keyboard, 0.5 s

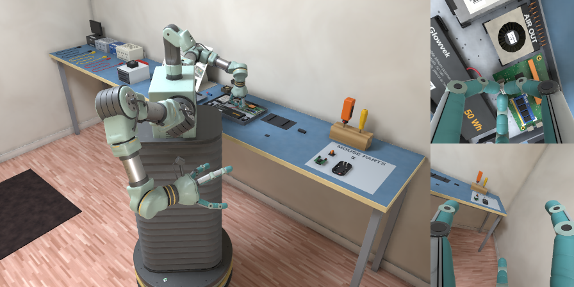R 6 689 874, 86 8 50, 50 4 -87, 142, tips 0 -82 147, 71 41 147, -71 41 147. L 133 935 1895, 1 98 20, 60 -17 78, 10, tips 0 12 133, 11 -7 133, -12 -7 134. Base. Camera 1788, 0 53 85, 100 1 0

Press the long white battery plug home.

L> d1 f4 s2 k10 e5 j2 x10
